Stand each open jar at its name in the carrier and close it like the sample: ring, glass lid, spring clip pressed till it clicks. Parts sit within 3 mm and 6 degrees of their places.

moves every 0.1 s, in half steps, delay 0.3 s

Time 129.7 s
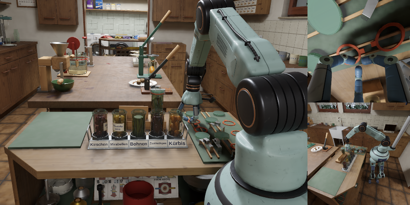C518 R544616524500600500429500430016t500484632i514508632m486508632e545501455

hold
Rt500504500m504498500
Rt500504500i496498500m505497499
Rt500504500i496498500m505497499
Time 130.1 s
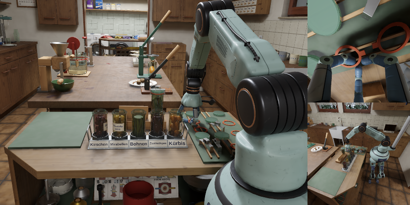C518 R544618524500600500429500430014t500485632i513507632m486508632e545502455

Rt500499500i500500501m505498500
Rt500501499i498498498m503499498
Rt500503497i495497496m504497495
Rm503498496
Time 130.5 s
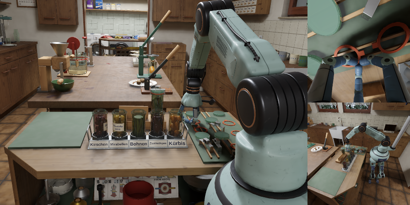C518 R544618524500600500429500430005t500489633i509506633m491505633e545502455

Rt500505497i495496496m504497496
Ri495495496m504496496
Rt500505498
hold
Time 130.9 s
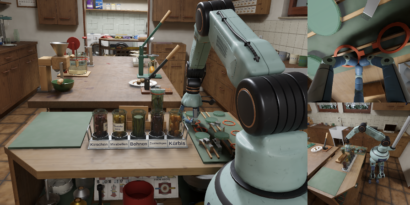C518 R544618524500600500429500430004t500489632i508506632m492505632e545502455

R498500499
R498494499
R500484500
R500464500
R500444500
R500418500
R497398497
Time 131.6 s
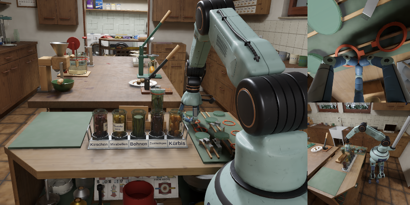C518 R544615524500600500429500430004t500489632i508506632m493505632e545501455

R484394484498498499500
R467402466497498501500t500505497i496494496
R445424445495498503500
R431450430495498503500
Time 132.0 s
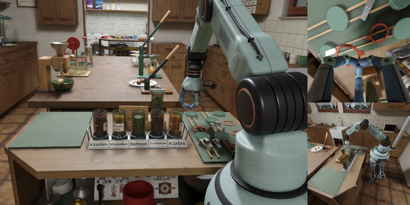C518 R543597523500600500429500430004t500489632i508506632m493505632e546492449

R421470421494498504500
R418482417494498504500m503495497
R416490419494498504500
R412496424494498504500
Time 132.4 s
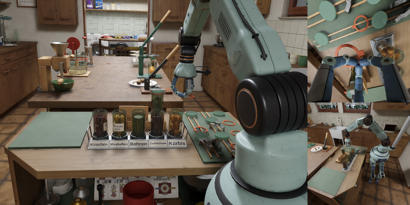C518 R531582511498600498430498429004t500489632i508506632m493505632e541479438

R407498433492498506500
R398498438492498506500
R395498448494498506500
R390498456494498506500
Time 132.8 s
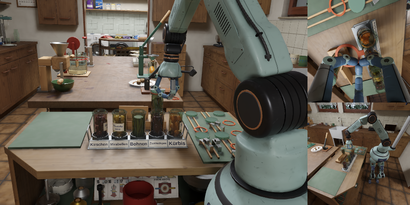C518 R513580494495600495431493428003t500489633i508506632m493505632e533471426

R389500467494498504500
R384500475494498504500i497493496m502496497
R383500484496498507500
R384500488496498507500
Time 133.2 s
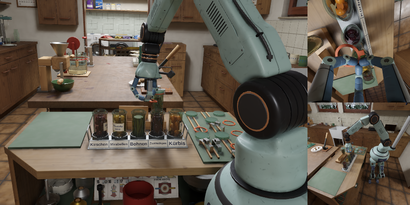C518 R490579483492599490432488427003t500489633i508506632m493505632e525471421

R386500495494498506500
R384500501494498506500
R387502502496500507500
R400502502498500506500
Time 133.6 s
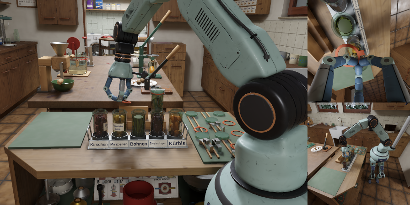C518 R464579479489599487434483427003t500489633i508506632m493505632e514478421

R425502502498498506500
R453502503
R478500501
hold
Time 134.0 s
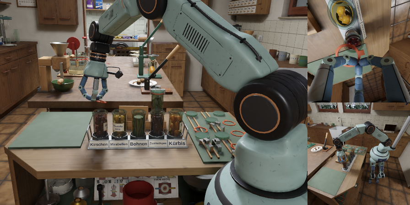C518 R442579480487598484435479427003t500489633i508506632m493505632e504491425

hold
hold
Rt500506496m501496498
hold
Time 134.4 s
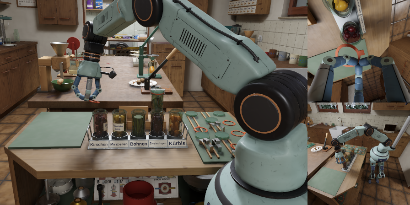C518 R437580480486598483436478427003t500489633i508506632m493505632e501495427

hold
R513506492501500496500
R529514484503498492500
R539520477503498491500
R542526476503498491500
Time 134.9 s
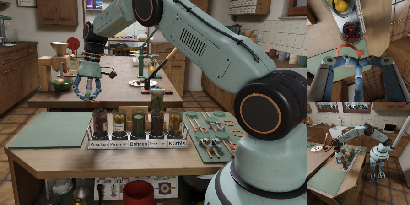C518 R437580480485597483436478427003t500489633i508506632m493505632e501495427

R526524486
R509520492501500496500
R499512497
R497506497
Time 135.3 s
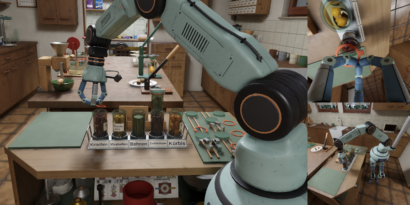C518 R445584476491598485435483426003t500489633i508506632m493505632e503490423

R497502497503500499500
R497502495506500496500
R496506494509500492500
R495508496513500487500
